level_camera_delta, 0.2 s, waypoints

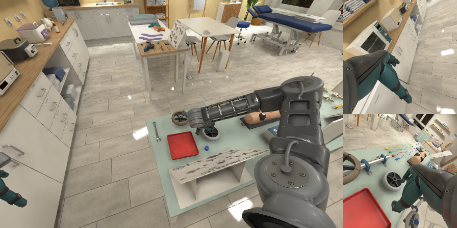R 186 634 460, 1 100 0, 80 -1 60, 40, tips 15 7 122, 15 81 114, 6 44 75, -10 40 66. L -409 376 91, 0 100 0, 86 0 -51, 96, tips 15 12 123, 21 -106 124, 4 -106 125, -13 -107 122. Head -60 47. Camera 767, 0 73 68, 100 0 0

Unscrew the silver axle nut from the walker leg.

R471486536500508500486t501510485i501491493m500500500r500500500 L500500500500500500500 E501500
